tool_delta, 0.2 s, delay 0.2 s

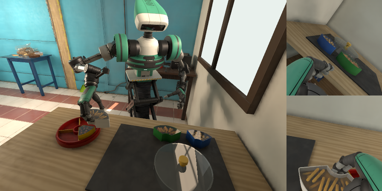R -203 355 499, 38 91 -18, -44 1 -90, 56, tips 16 9 124, 24 79 125, 7 79 125, -10 43 56, -22 42 51. L 196 396 741, -82 26 -51, -53 1 85, 96, tips 15 12 123, 21 -106 124, 4 -106 125, -13 -107 122, -28 -104 102. Base. Camera 467, 1 44 90, 100 -3 0

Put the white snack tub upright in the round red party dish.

R434481478492500521485t502527496i498487498m499486496r500500500l501499500 L500500500500500500500 B500500500
